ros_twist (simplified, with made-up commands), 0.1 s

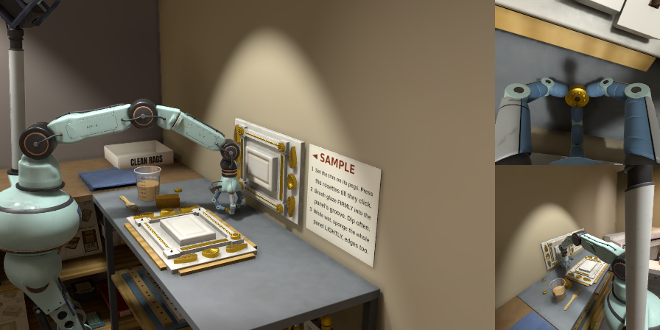R 636 -218 15, 0 0 -100, 24 97 0, 30, tips 0 -24 132, 20 11 132, -20 11 132. Base. Camera -225 -1932 755, 46 84 -27, 88 -48 1

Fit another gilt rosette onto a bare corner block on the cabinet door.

twist: {linear: {x: -0.060, y: -0.046, z: 0.114}, angular: {x: 0.00, y: -0.02, z: 0.03}}
gripper: {position: 0.015}
thumb: {thumb_x: 0.000, thumb_y: 0.000, thumb_z: 0.000}
index: {index_x: 0.000, index_y: 0.000, index_z: 0.000}
middle: {middle_x: 0.000, middle_y: 0.000, middle_z: 0.000}
cmd_vel: {linear: {x: 0.000, y: 0.000}, angular: {z: 0.00}}
